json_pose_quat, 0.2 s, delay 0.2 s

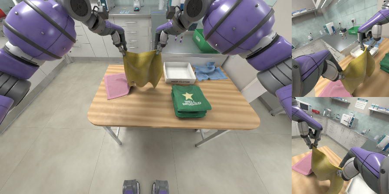R 615 -52 1081, -3 25 -97, 94 35 6, 0, tips 14 40 122, 16 55 124, 7 45 63, -10 43 55. L 613 100 1081, -3 -25 -97, -94 34 -6, 0, tips 14 -38 125, 17 -53 126, 6 -45 63, -10 -43 56. Base. Head 0 52. Camera 161 0 1309, 62 0 -78, 0 -100 0
{"right": {"position": [0.615, -0.052, 1.081], "rotation": [0.083, -0.564, -0.816, -0.093], "gripper": 0.000, "thumb": [0.014, 0.040, 0.122], "index": [0.016, 0.055, 0.124], "middle": [0.007, 0.045, 0.063], "ring": [-0.010, 0.043, 0.055]}, "left": {"position": [0.613, 0.100, 1.081], "rotation": [0.083, 0.568, -0.814, 0.093], "gripper": 0.000, "thumb": [0.014, -0.038, 0.125], "index": [0.017, -0.053, 0.126], "middle": [0.006, -0.045, 0.063], "ring": [-0.010, -0.043, 0.056]}, "base": [0.000, 0.000, 0.000], "head": [-0.002, 0.902]}

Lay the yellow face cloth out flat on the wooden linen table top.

{"right": {"position": [0.614, -0.053, 1.081], "rotation": [0.081, -0.582, -0.804, -0.095], "thumb": [0.018, 0.054, 0.117], "index": [0.019, 0.042, 0.118], "middle": [0.006, 0.044, 0.063]}, "left": {"position": [0.612, 0.099, 1.080], "rotation": [0.085, 0.571, -0.811, 0.097], "gripper": 0.001, "thumb": [0.017, -0.063, 0.115], "index": [0.020, -0.030, 0.116]}}
